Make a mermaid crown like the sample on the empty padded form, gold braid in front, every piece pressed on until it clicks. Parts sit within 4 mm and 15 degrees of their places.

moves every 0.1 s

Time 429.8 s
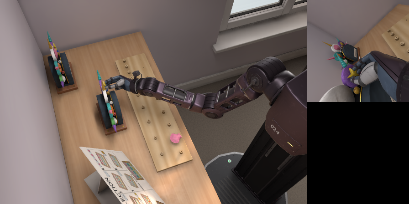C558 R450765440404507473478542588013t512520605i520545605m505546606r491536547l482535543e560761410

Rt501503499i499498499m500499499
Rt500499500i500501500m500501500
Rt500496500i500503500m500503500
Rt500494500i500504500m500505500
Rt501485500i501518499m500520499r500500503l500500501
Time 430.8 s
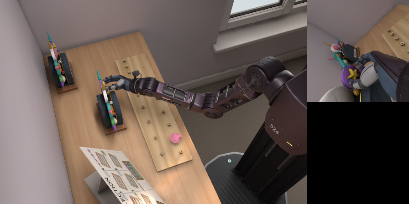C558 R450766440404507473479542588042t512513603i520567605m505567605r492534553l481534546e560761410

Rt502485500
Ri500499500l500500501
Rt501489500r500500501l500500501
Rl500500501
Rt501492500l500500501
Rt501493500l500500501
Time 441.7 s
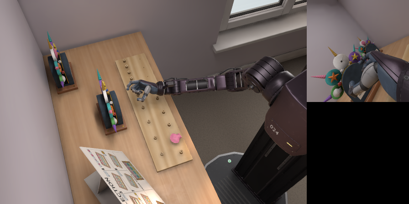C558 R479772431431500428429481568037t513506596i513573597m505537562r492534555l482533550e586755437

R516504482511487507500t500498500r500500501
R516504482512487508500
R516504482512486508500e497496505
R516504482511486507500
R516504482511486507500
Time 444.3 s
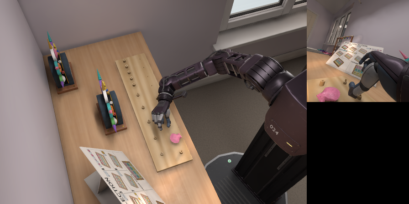C558 R512782396509559420453432444038t513505596i513574597m505537563r492534555l482533550e573741451

R509502490511486507500
R509503491511486507500
R509503491510486508500
R508502492510486508500
R508502493511486508500
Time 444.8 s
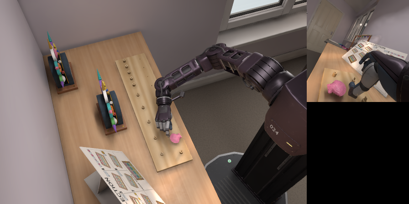C558 R517784392519577439483441421038t513505596i513574597m505537563r492534555l482533550e566735454

R508503494511486507500
R507503495510486507500
R506503495510486508500
R506502496510486508500
R506502497510486508500
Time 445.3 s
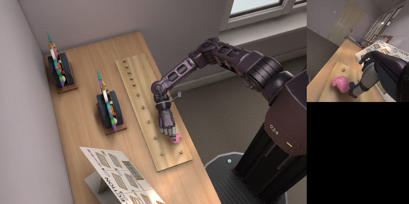C558 R521787390520590460513457410038t513505596i513574597m505537563r492534555l482533550e559729455

R506502498510486508500
R505502499510486508500
R504503500510486508500
R503503501510486508500
R503503501510486508500
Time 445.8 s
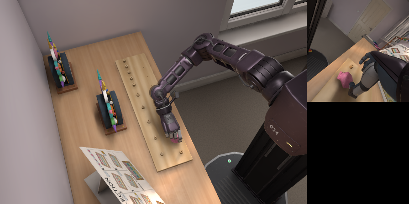C558 R523788391514597480538476411038t513505596i513574597m505537563r492534555l482533550e552723455

R503503501510487509500
R502503501508489507500
R502502500506491505500
R501502500504494504500
R501501500503496503500
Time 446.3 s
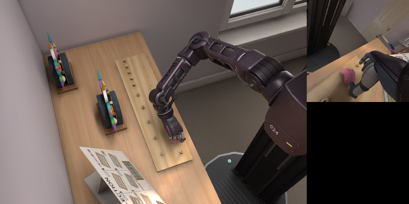C558 R523790392504600496558495419038t513505596i513574597m505537563r492534555l482533550e548720453

hold
R501500499
hold
hold
hold
R499506498500499500500
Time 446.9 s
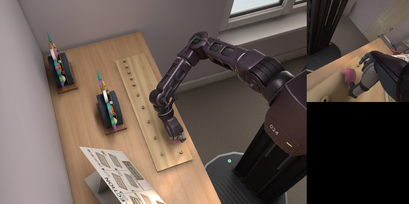C558 R523791393502600498560497420038t513505596i513574597m505537563r492534555l482533550e547720453

R498513497
R499516498
R500515499
R501513499
R500509499
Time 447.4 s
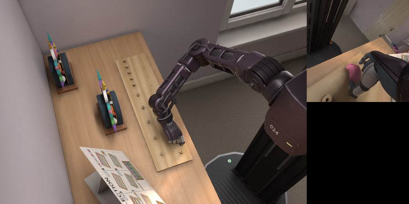C558 R523798392502600498561497421038t513505596i513574597m505537563r492534555l482533550e548726450

R501505499
R500503500
hold
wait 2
Rt500505495i500495495
R501500499
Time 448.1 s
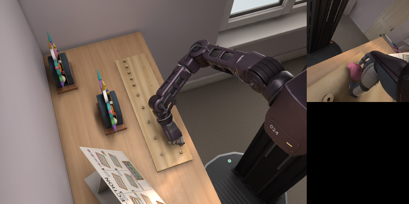C558 R523800392502600498561497421034t513507594i513571594m505537563r492534555l482533550e548728450

Ri500496496
Rt500505498i500496498
hold
Ri501495500
Rt500501500i500499500
Rt501503500i500497500m500500499r500500499l500500499
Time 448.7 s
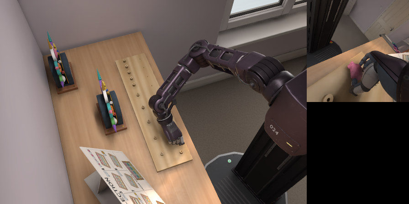C558 R523800392502600498561497421027t512512590i513565591m505537563r492534555l482533550e548728450

Rt501505500i500497499m500500497r500500497l500500498
Ri500496499
R501500499t501505499m500500497l500500498
R501498499m500500497r500500498l500500498
R501496499r500500498
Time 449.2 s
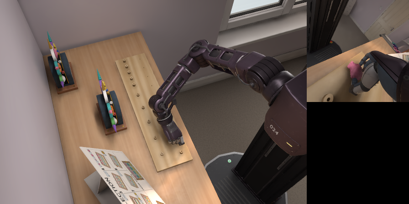C558 R523799392502600498561497421026t513513591i513566591m505537559r492534552l482533547e548727450

R500493499i501495499m500500497r500500498l500500498
R500491499e501497503
R501489499
R498487501498500502500r500501499l500501499
R491485503495502506500
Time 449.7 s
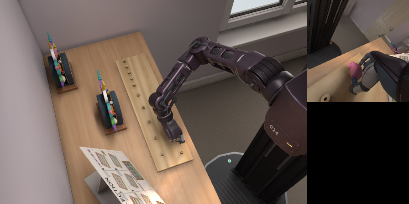C558 R523795392502600498561497421026t513513591i513566592m505537556r492534550l482533545e548724452

R481481506493503511500
R471477510491504514500
R464474513491504515500e506484510
R460473515491504515500e508494507
R459474516491504516500
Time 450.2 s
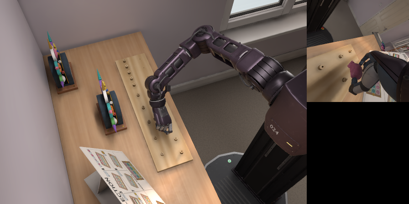C558 R506782398477596483556498417026t513513591i513566592m505537556r492535550l482534545e551716458

R459474516491504516500
R460475516492504517500
R462477517493505517500
R463478517492505517500
R466480517493504517500
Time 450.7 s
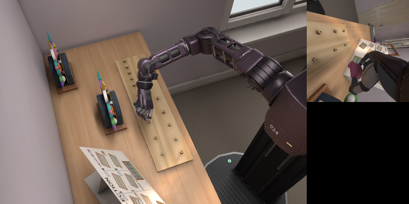C558 R484769407448580471549501413026t513513591i513566592m505537556r492535550l482534545e554719458

R469482517493504517500
R472484516494504517500
R475486516494504518500
R479488515494504518500
R482490515494504518500
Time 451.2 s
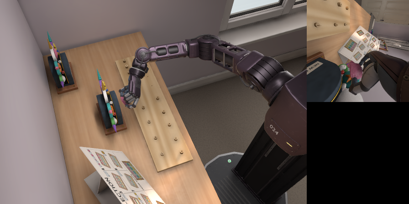C558 R468759416424556467542505409025t513514591i514566592m505537556r492535550l482534545e555726455

R485493514495504518500
R488495512496503518500
R490497511496502519500
R492499509496502519500
R492501507496502519500
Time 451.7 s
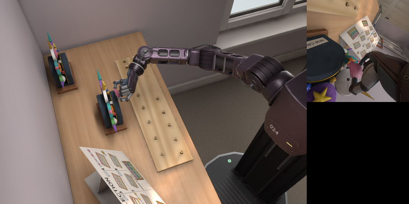C558 R461756423408524468535510407025t513514591i514566592m505537556r492535550l482534545e557736449

R493502504497502516500
R493503501498501513500
R494502499498501510500
R495501498499501507500
R496500498500500504500
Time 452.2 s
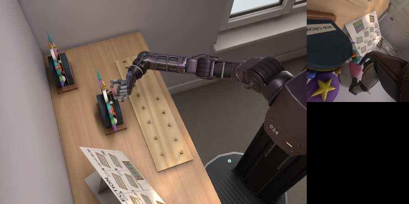C558 R457757424405501469531513406025t513514591i514566592m505537556r492535550l482534545e555741442

R498500498
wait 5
R501499499
hold
hold
R498498499501500500500
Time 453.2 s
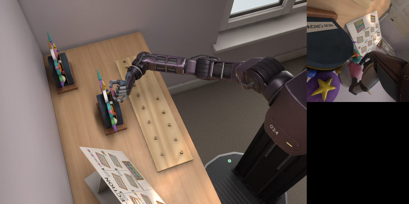C558 R456757424405500469531513406025t513514591i514566592m505537556r492535550l482534545e554741442

R494496498502499500500
R494497498
R496499497501500500500
R497499497
R497499498
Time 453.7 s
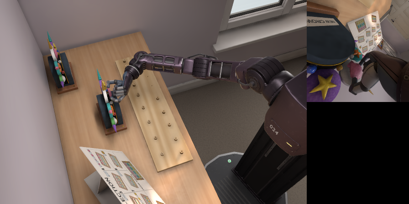C558 R454756423405501468532515406025t513514591i514566592m505537556r492535550l482534545e551740441

R498499499
R498499498
hold
hold
hold
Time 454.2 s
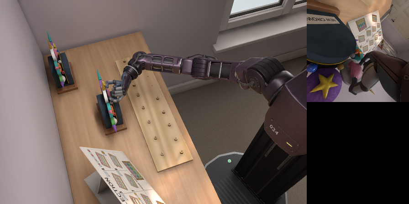C558 R453756423405501468531515406025t514514591i514566592m505537556r492535550l482534545e550739441

R499499499
R498499498
R498499498t499503500r500501499
R499499498
hold
hold
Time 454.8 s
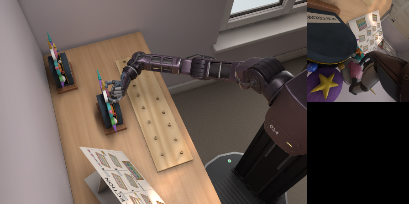C558 R452756423405501468531515406025t513513591i514565592m505537556r492536549l482534545e549739440

Rt499502500i500497499
Rt500501500i500500501
Rt499498500i500502500
Rt500495501i500505500
Rt499491506i499509505m500500502r500500501l500500501
Rt500489507i499509506m500500504l500499503
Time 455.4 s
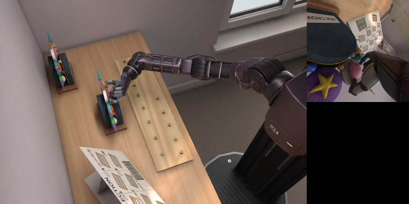C558 R452756423405501468532515406029t513512593i513571594m505537557r492535549l482534545e549739440

Rt499488506i499506504m500500505r500497503
Rt499487504i500504502m500500504r500498503l500500502
R498500499t499486502i500501500m500500503r500499503l500500501
R503500501t499486502i500499500r500500502l500500501
R508499503t499487501r500500502l500500501
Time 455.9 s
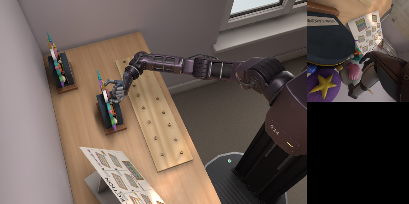C558 R454756423405501469531515406045t512499598i513575597m505537562r492533553l481533548e551740441

R513499504t500497499r500500502l501499502
R511499508t500506498
R502500516t500508498
R495501519r500500501
R492500516
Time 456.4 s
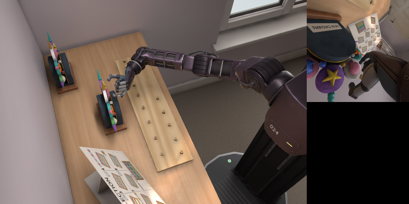C558 R455756431405501468532515406039t512504596i513575597m505537562r492533555l482532550e551738443

R493499509
R494499502
R494499498
R494499496
R493499496i500499500
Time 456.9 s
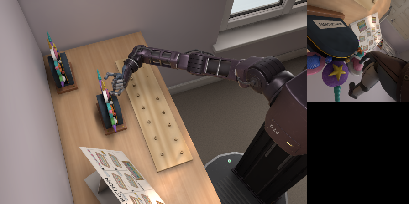C558 R453756432405501468532515407039t512504596i513575596m505537562r492533556l482532550e545734442

R490499496
R490499495
hold
R494499497
R499500499i500498503e508501506
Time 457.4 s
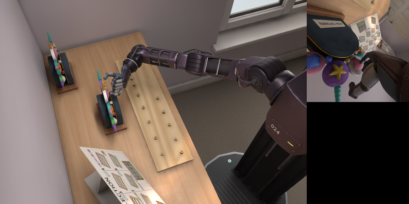C558 R452756432406501466533516407039t512504596i513575595m505537562r492533556l482532550e543733441

R504500500e513502510
R507499501i500498503e514502510
R508499501i501499502e512502507
R508500501i501500500
Ri500501499
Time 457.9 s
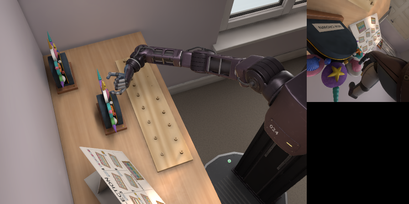C558 R455756433405501468532515406038t512504596i513573598m505537562r492533556l482532550e549734445

R502499499
hold
Ri500500499
hold
R503499500t501496506i500507507
R507499501t500489508i500513508
R511498502t502487507
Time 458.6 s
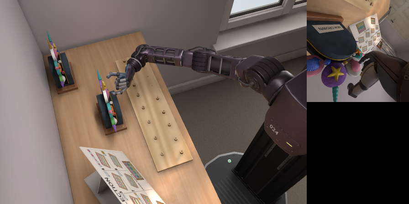C558 R456756434405501468532515406048t513500601i512582603m505537562r492533556l482532550e551734446

R515497503t501490502i501507500
R521492505t500495500
R529484509
R533475511
R532470510
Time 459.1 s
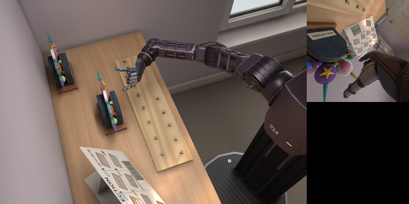C558 R467751437405501468531516406061t513489603i513589603m505537562r492533556l482532550e566734454

R527471508
R519478505
R512484503
R507490501
R504495500
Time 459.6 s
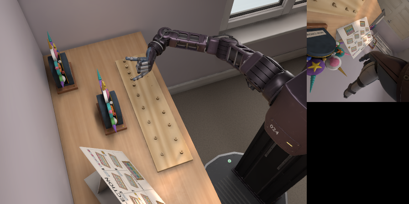C558 R478739441405501468531516406061t513489603i513589603m505537562r492533556l482532550e576731459

hold
hold
hold
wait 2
R499500498
hold
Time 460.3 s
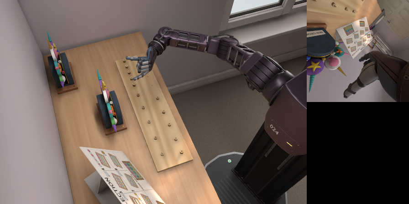C558 R478739441405501468532515406061t513489603i513589603m505537562r492533556l482532550e576731459

hold
hold
hold
hold
hold
